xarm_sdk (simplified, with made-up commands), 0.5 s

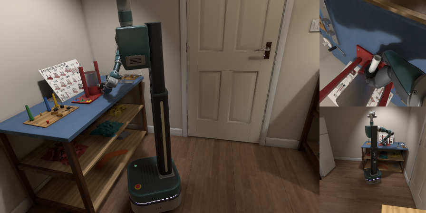R 299 -484 840, 63 -77 9, -14 -22 -96, 43, tips 15 17 124, 24 75 125, 7 76 125, -10 43 56, -22 42 51. Base. Camera 89 1136 1349, -15 -89 -43, -98 19 -7
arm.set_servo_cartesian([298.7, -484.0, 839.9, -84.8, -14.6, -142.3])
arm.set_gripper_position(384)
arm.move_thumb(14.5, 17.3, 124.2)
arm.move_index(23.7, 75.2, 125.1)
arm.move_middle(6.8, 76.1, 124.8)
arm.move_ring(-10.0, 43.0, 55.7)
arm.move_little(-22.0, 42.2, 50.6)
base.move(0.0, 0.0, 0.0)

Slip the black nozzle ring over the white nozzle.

arm.set_servo_cartesian([310.4, -490.5, 839.9, -84.8, -14.5, -142.3])
arm.set_gripper_position(253)
arm.move_thumb(16.5, 37.5, 120.2)
arm.move_index(23.0, 64.0, 123.2)
arm.move_middle(6.4, 67.0, 122.8)
arm.move_ring(-10.1, 43.2, 55.6)
arm.move_little(-21.6, 42.2, 50.5)
base.move(0.1, 0.0, 0.0)
